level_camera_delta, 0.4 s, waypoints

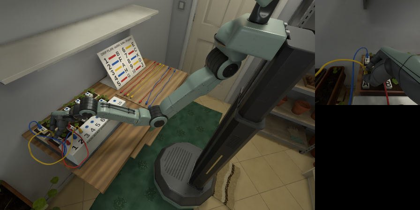R -445 670 414, -40 80 -44, -73 1 68, 0, tips 18 41 148, 23 68 151, 8 54 76, -14 51 66. Base. Camera 1613, 6 72 69, 100 -9 0

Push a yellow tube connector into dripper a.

R500508502499500500499t503519494i502479492m500500500r500500501 B500500500
